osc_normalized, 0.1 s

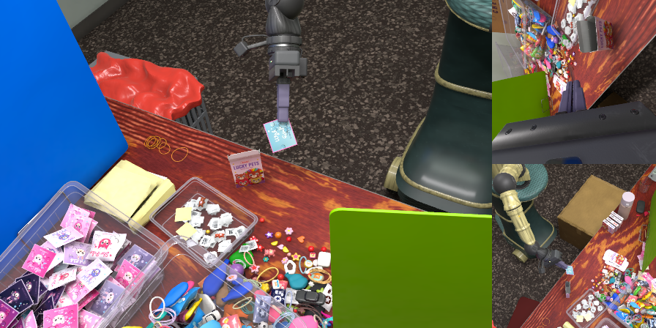R 624 -272 914, 65 27 -71, -53 -51 -68, 1. Camera 1202 120 1569, -50 -45 -74, -53 84 -15

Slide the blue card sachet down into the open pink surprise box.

[0.031, -0.041, 0.032, -0.098, 0.089, -0.012, 1.00]
